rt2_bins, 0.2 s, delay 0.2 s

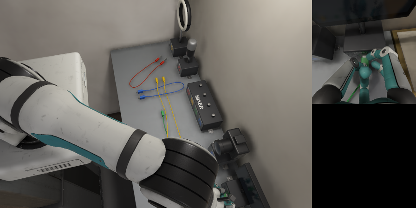R 577 -247 46, 74 6 -67, -56 -50 -66, 28, tips 0 17 121, 20 -5 139, 18 21 142, 13 -17 89, -27 -5 144. Base. Camera 291 -268 936, 11 49 -87, 97 -23 0

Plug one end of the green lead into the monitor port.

0 128 128 128 128 128 128 210 128 128 128 128 127 128 128 128 128 128 128 128 129 128 128 128 128 128
